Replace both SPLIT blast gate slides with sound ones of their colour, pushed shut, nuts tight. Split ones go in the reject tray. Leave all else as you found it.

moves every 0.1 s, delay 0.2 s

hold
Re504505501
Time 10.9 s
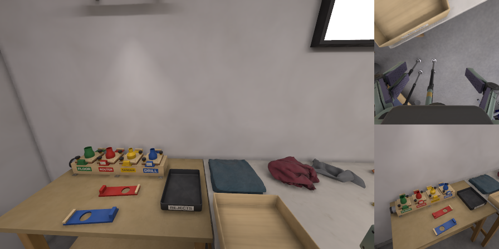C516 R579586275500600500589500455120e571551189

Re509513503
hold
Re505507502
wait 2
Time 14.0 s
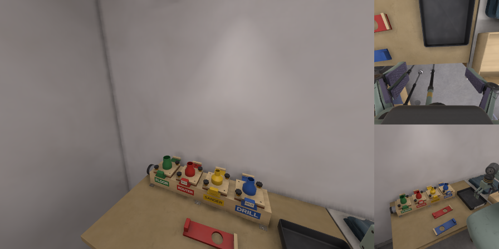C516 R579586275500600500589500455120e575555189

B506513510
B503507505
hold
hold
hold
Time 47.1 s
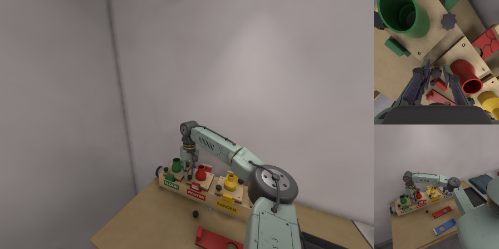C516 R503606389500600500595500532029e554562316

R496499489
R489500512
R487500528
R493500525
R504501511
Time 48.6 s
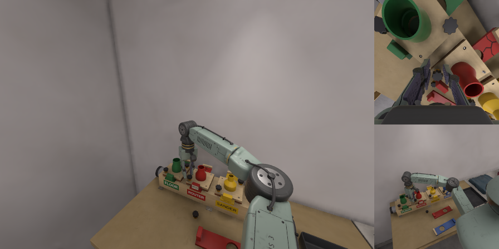C516 R502606390500600500595500532030e553562317

R508500481
R498500499500500499493
R495502507499500499500
hold
hold
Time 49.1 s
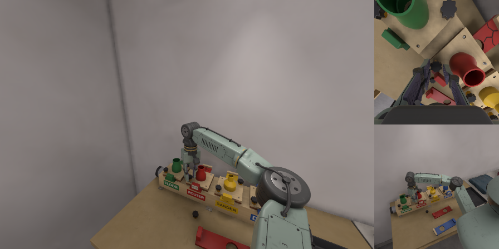C516 R504606385500600500595500532026e557561314

hold
hold
R500501500500496500500
R500500500500477500500
R500500500500456500500e501505501
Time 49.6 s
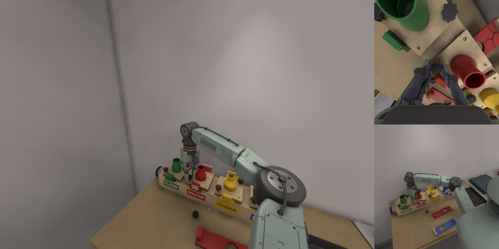C516 R504606385500600500594500534026e557561314

R500500500500444500500
R500499500500442500500e501506501
R500499500500441500500
R500499500500441500500e500505501
R500499500500440500500
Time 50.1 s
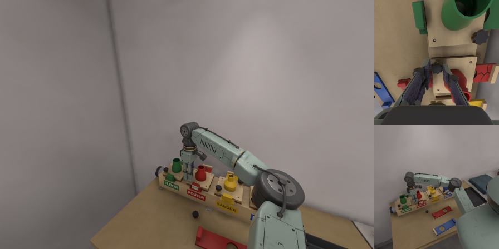C516 R504606385500600500543500590026e557564315

R500499500500441500500e500505501
R500499500501441500500e500494499
R500498500501445500500e500489497
R500498500500464499500
hold
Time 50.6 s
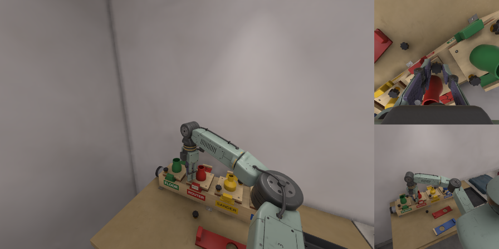C516 R503606385500600500444500583026e557566315

hold
hold
R500501500500501500510
R500502500500507500508
R500502500500525500500
R500501500501543500500e501495498
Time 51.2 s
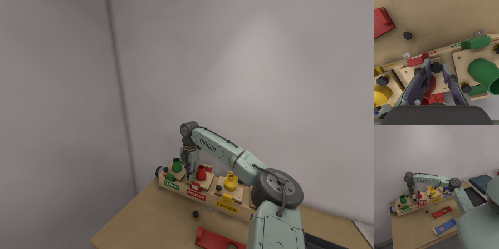C516 R504605385500600500428500569026e557564315

R500500500501554500500
R500500500500555501500e501493497
R500501500500555501500
R501500500500556500500e500490496
R500500499500556500500
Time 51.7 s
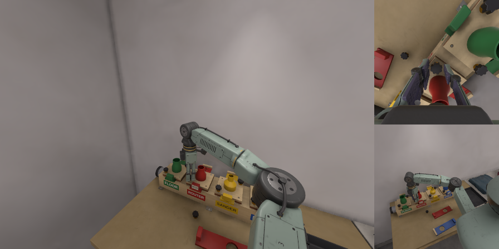C516 R503606385500600500491500600034e557562314

R500500499500553500484e499490497
R500500500500536500500
R500499500500513500500
R500500500500482500500
R500500500500457500500e501507502
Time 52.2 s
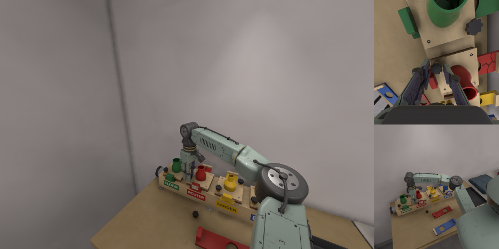C516 R504606385500600500572499570028e557558313

R500499500499444500500
R500499500500442500500e500507503
R500499500500442500490
R500499500500443500500e500506502
R500499500500441500500
